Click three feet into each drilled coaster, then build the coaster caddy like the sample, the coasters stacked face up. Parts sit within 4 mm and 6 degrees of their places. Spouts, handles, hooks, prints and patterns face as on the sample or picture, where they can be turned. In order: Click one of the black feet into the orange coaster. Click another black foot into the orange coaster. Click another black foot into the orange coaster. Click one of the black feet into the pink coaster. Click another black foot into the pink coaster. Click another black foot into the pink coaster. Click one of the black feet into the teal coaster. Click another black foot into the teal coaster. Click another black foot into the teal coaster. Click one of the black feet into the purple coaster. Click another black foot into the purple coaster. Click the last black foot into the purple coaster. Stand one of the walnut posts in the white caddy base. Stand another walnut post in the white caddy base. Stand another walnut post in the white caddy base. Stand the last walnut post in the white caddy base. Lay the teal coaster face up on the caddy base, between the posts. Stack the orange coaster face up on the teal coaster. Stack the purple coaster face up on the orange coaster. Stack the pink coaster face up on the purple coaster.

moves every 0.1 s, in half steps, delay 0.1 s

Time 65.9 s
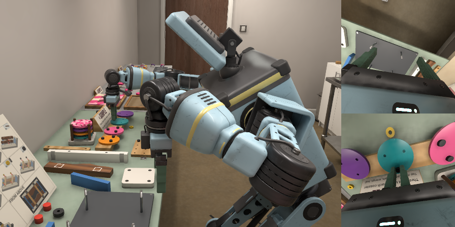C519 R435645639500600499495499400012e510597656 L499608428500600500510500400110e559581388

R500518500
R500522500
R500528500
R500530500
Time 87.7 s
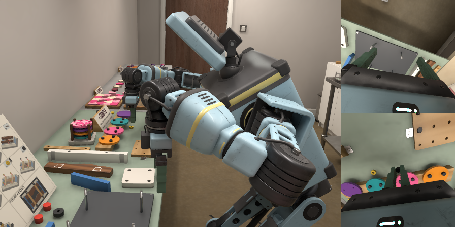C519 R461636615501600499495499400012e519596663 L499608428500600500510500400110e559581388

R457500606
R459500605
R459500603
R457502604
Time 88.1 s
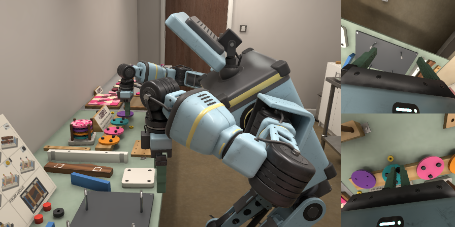C519 R452636637500600499495499400012e522594665 L499608428500600500510500400110e559581388

R457502604
R458502599
R463504589502500500500
R467508576
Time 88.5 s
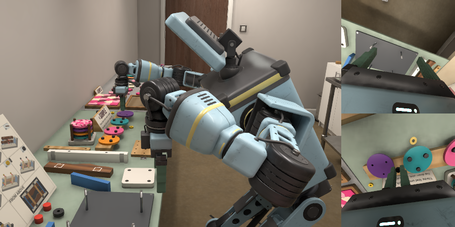C519 R443636659500600499495499400012e517594662 L499608428500600500510500400110e559581388

R478512552
R486516530
R492514513
R497510505
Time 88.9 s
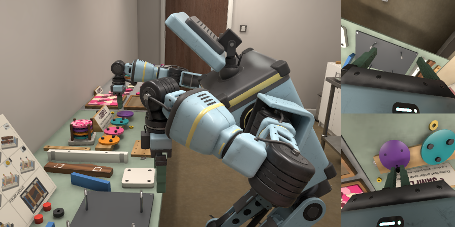C519 R438639669500600500495500400012e514594660 L499608428500600500510500400110e559581388

hold
hold
R500500498
hold
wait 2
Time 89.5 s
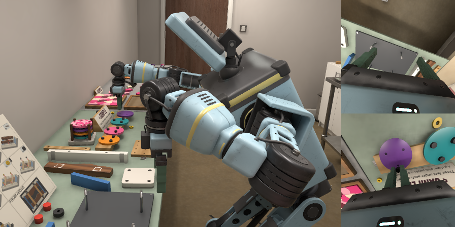C519 R438640669500600500495500400012e514595660 L499608428500600500510500400110e559581388

R500510500
R502518500
R502520500e500502502
R500516500e504498501
R500514500
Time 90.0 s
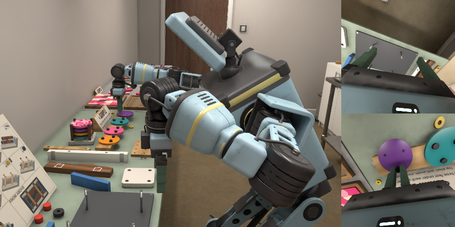C519 R438643669500600500495500400012e514595660 L499608428500600500510500400110e559581388

R500512500
R500514500
R500516500
R500522500
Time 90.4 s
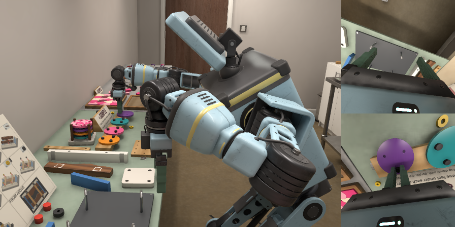C519 R438645669500600500495500400012e515596660 L500608428500600500510500400110e559581388

R500528502
R500530502
hold
R500520500
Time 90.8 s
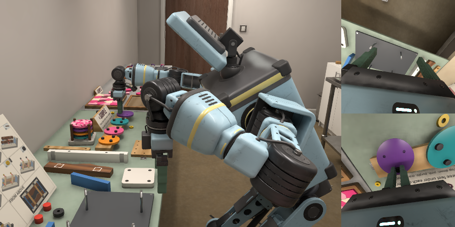C519 R438646669499600500495500400012e515596660 L500608427500600500510500400110e559581388

R500512500
R500504500
R500500500
R500498500
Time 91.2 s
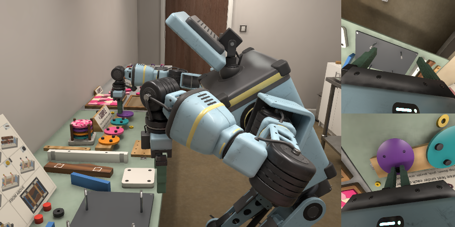C519 R438646669500600500495500400012e514596660 L499608428500600500510500400110e559581388

hold
hold
R500500500500500500513
hold
hold
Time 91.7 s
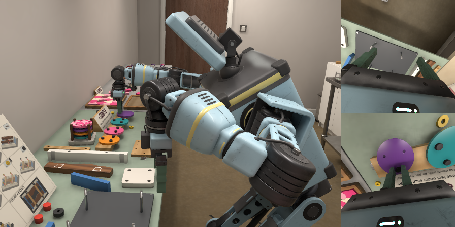C519 R438646669500600500495500400025e514596660 L499608428500600500510500400110e559581388

hold
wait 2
R500486500
R503474493
R514468472
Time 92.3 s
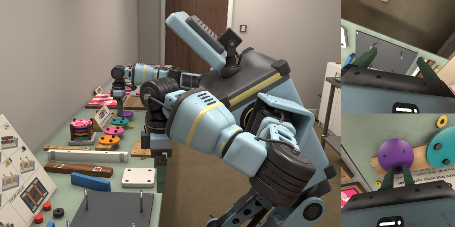C519 R439643669500600500495500400025e515595660 L499608428500600500510500400110e559581388

R528470447
R539478423
R547490410
R550498403e531496520
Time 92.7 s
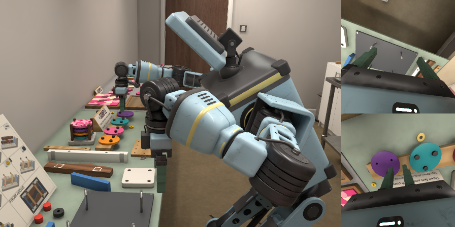C519 R446638654500600500495500400025e522595665 L500608428500600500510500400110e559581388

R552500403
R550500403
R550500403
R550500401498500500500
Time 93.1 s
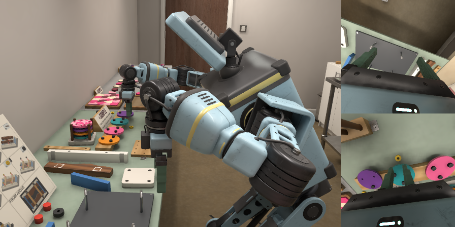C519 R457638633500600501495501400025e525595667 L499608428500600500510500400110e559581388

R550502401
R552502401
R552500401e480500489
R550500403e471500482
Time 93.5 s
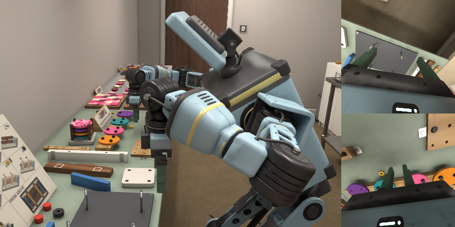C519 R469638612500600500495500400025e523595666 L499608428500600500510500400110e559581388

R548502404e464504477
R548516406
R544530416
R531548441
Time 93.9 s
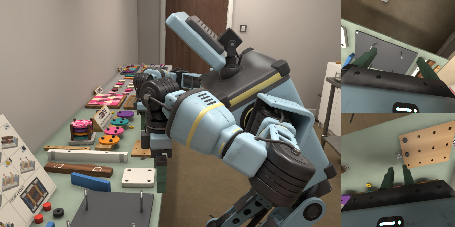C519 R479642593500600500495500400025e515598660 L499608428500600500510500400110e559581388

R517556467
R506548487
R502532498
R500516500
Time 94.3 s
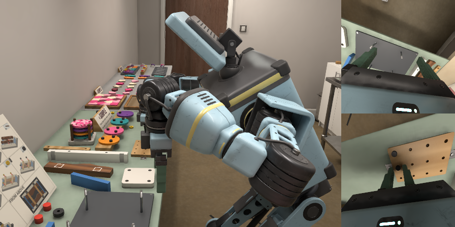C519 R481651588500600500495500400025e513602658 L499608428500600500510500400110e559581388

hold
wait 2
R500500500500500500475
hold
hold
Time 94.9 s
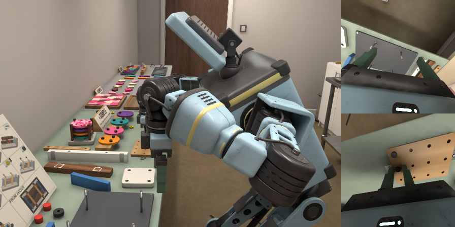C519 R481652588500600500495500400013e513603658 L499608428500600500510500400110e559581388

hold
hold
hold
R500488500
R498472502
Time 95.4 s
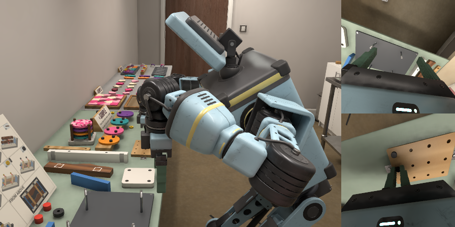C519 R481651588500600500495500400012e513602658 L499608428500600500510500400110e559581388

R496450511
R489436524
R478440552
R467456576e537470531
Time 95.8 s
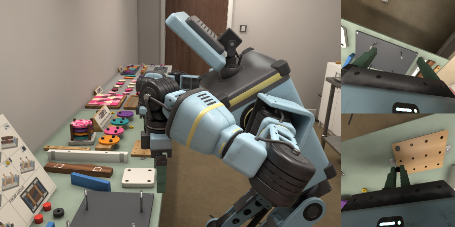C519 R479639594500600500495500400012e515598660 L499608428500600500510500400110e559581388

R459476593
R458492597
R456500600
R456500600
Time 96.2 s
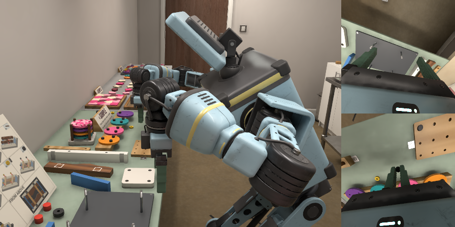C519 R470636614500600499495499400012e524594667 L499608428500600500510500400110e559581388

R456500598
R456500598
R456502598
R458502597
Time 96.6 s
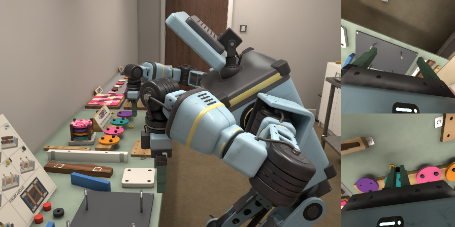C519 R460636635500600499495499400012e528594669 L499608428500600500510500400110e559581388

R458500597e496492499
R458500595
R462504585
R468510570
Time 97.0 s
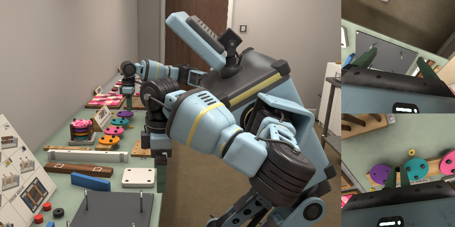C519 R452636656500600499495499400012e527593668 L499608428500600500510500400110e559581388

R479514548502500500500
R488516526
R494512511
R496508503500500500500
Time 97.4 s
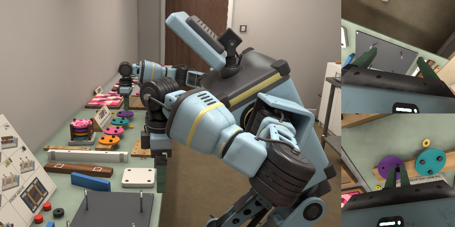C519 R448639663500600500495500400012e524594667 L499608428500600500510500400110e559581388

hold
hold
hold
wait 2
R502510500
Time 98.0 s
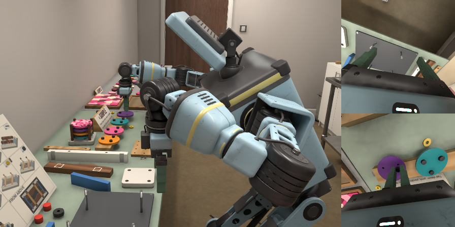C519 R448640663500600500495500400012e524594666 L499608428500600500510500400110e559581388

R502520498
R502520500
R502516500
R500514500
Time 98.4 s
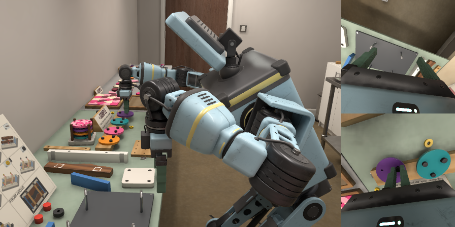C519 R449644663500600500495500400012e525595667 L499608428500600500510500400110e559581388

R500512500
R500514500
R500516500
R500522500
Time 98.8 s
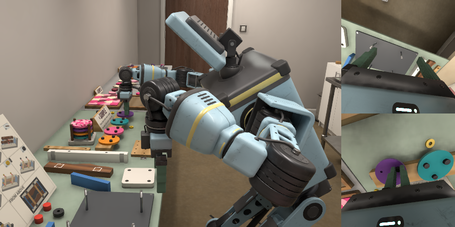C519 R448645663500600500495500400012e525596667 L500608428500600500510500400110e559581388

R500528502
R500530502
hold
R500520500
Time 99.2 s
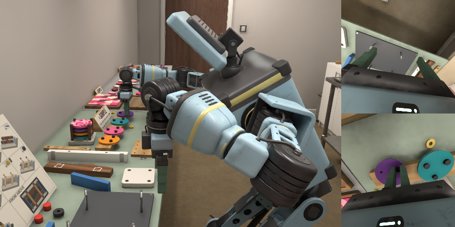C519 R448646663499600500495500400012e525596667 L500608427500600500510500400110e559581388

R500510500
R500502500
R500498500
hold
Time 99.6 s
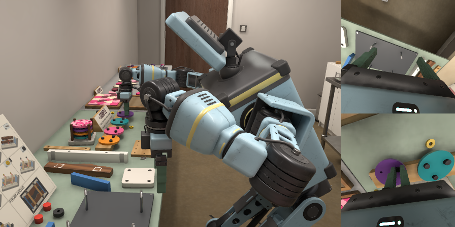C519 R448646663500600500495500400012e525596667 L499608428500600500510500400110e559581388

hold
R500498500
R500498500500500500513
hold
hold
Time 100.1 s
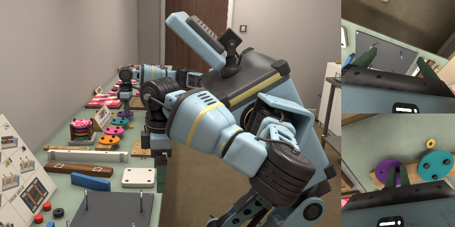C519 R449645663500600500495500400024e525596667 L499608428500600500510500400110e559581388

hold
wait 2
R500488500
R503476495
R513468476
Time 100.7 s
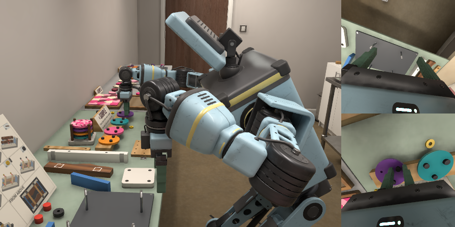C519 R449644662500600500495500400025e525596667 L499608428500600500510500400110e559581388

R527470453
R540478431e526488514
R548490416e528492514
R551496409e522494511
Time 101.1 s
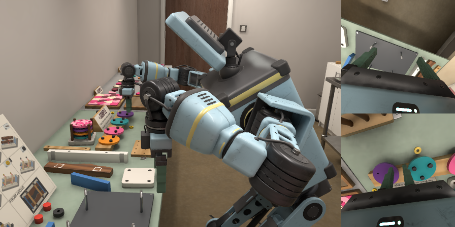C519 R455638651500600500495500400025e530594669 L499608428500600500510500400110e559581388

R553500407
R551500409
R551502409
R551502407498500500500
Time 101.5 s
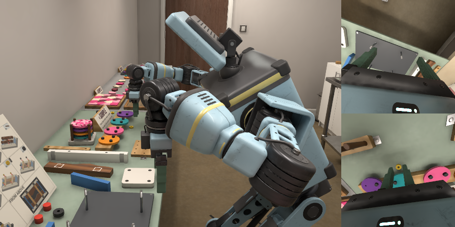C519 R466638632500600500495500400025e532594670 L499608428500600500510500400110e559581388

R553500407
R551498407
R551500407
R551502409e462502479
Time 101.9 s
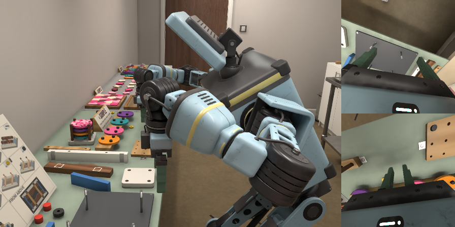C519 R478638612500600500495500400025e527595668 L500608428500600500510500400110e559581388

R551506411
R548518416
R543536423
R528550447
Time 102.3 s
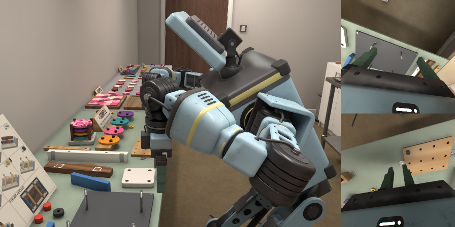C519 R488641593500600500495500400025e518598662 L500608428500600500510500400110e559581388

R514554474
R507544491
R502530498
R500516500
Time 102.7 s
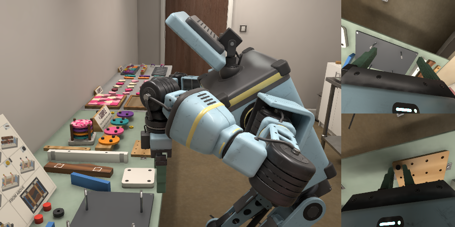C519 R491651588500600500495500400025e516602660 L499608428500600500510500400110e559581388

hold
hold
R500500500500500500475
hold
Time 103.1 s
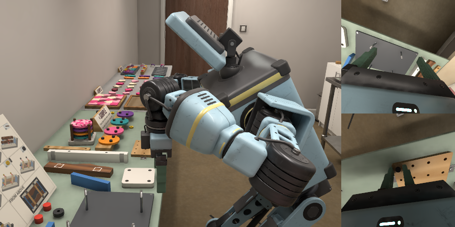C519 R491652588500600500495500400021e516603660 L499608428500600500510500400110e559581388

hold
hold
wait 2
R500486500
R498470502
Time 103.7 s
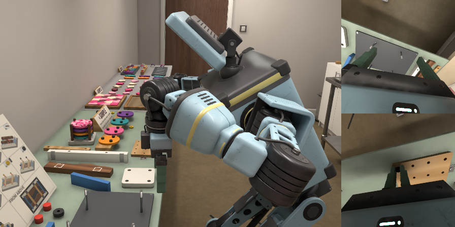C519 R491652588501600500495500400012e516602660 L499608428500600500510500400110e559581388

R494448513
R488434526e513464516
R474440555
R462458581
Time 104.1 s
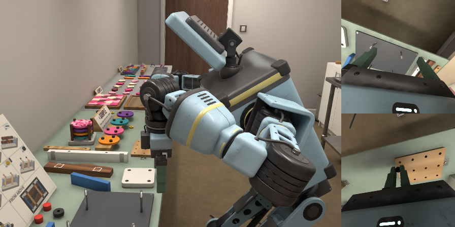C519 R489640592500600499495499400012e519596663 L499608428500600500510500400110e559581388

R454478596
R452492598
R450500601
R452502600
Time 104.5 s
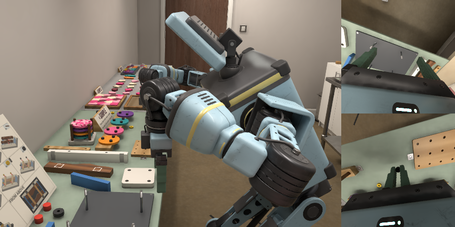C519 R480636612501600499495499400012e530594670 L499608428500600500510500400110e559581388

R452502600
R452500600
R452500600
R452500600
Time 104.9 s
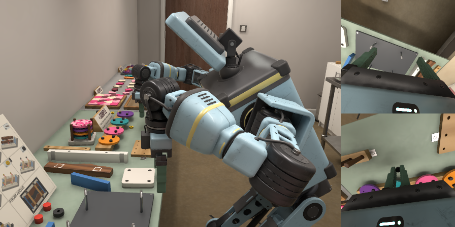C519 R469636633500600499495499400012e535593672 L499608428500600500510500400110e559581388

R452502598502500500500e491494497
R452502596
R450500599
R452502596
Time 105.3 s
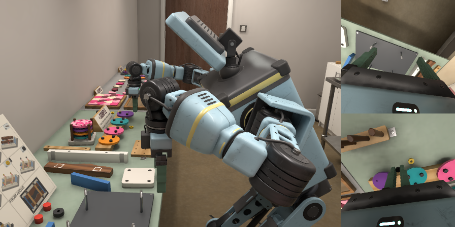C519 R459636655501600499495499400012e532593671 L499608428500600500510500400110e559581388

R458504585
R464506570
R473512549
R482516527
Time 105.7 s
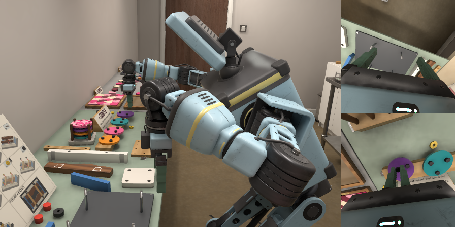C519 R451637672500600499495499400012e526594667 L499608428500600500510500400110e559581388

R491514509
R498508502
R500504500
hold
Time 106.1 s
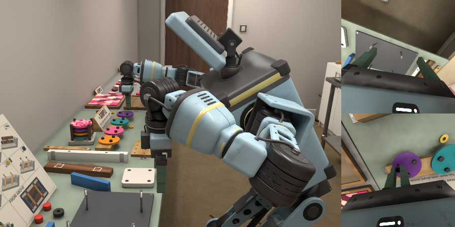C519 R449640675500600500495500400012e525594667 L499608428500600500510500400110e559581388

hold
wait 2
R500510498
R500518498
R500520500
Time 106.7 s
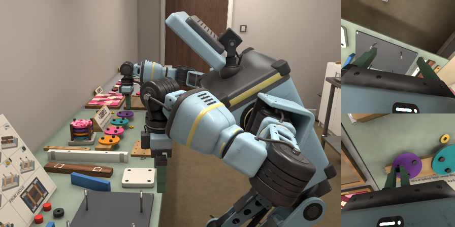C519 R449642675500600500495500400012e525595667 L499608428500600500510500400110e559581388

R500516500
R500514500
R500512500
R500514500
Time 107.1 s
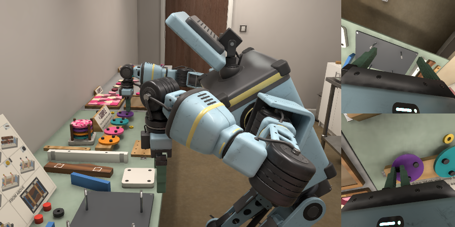C519 R449645675500600500495500400012e525596667 L499608428500600500510500400110e559581388

R500516500
R500520500
R500528500
R500530500
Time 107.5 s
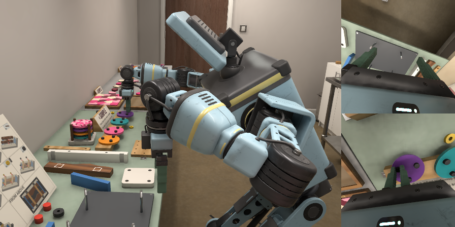C519 R449645675499600500495500400012e525596667 L500608427500600500510500400110e559581388

hold
R500520500
R500510500
R500504500
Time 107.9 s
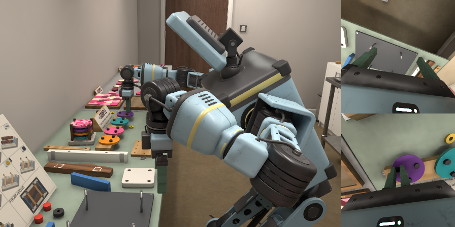C519 R449646675499600500495500400012e525596667 L500608428500600500510500400110e559581388

R500498500
hold
hold
hold
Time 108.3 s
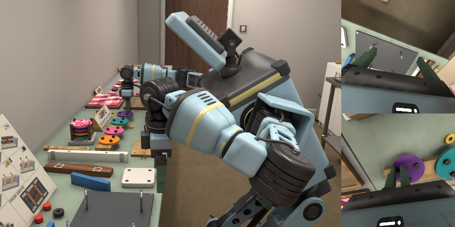C519 R449646675500600500495500400012e525596667 L499608428500600500510500400110e559581388

R500498500500500500513
hold
hold
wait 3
R500488500
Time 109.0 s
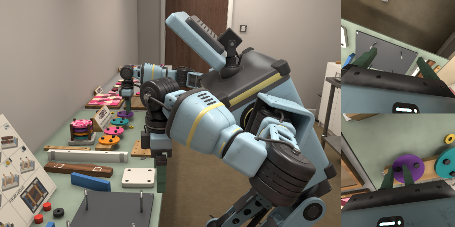C519 R449645675500600500495500400025e525596667 L499608428500600500510500400110e559581388

R500472500500500500503e498486500
R504450497e500478502
R513432494
R534424481
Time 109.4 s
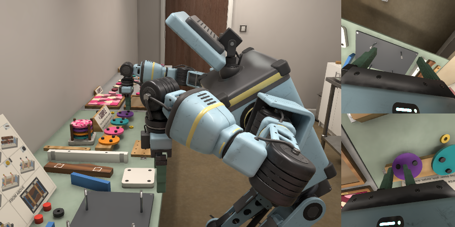C519 R450638674500600500495500400028e526592668 L499608428500600500510500400110e559581388

R554428470
R575452460
R588474454
R592492452
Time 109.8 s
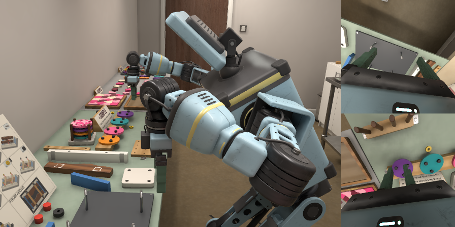C519 R463625667500600500495500400028e539590673 L499608428500600500510500400110e559581388

R590500452
R578506456
R561510464
R541514478
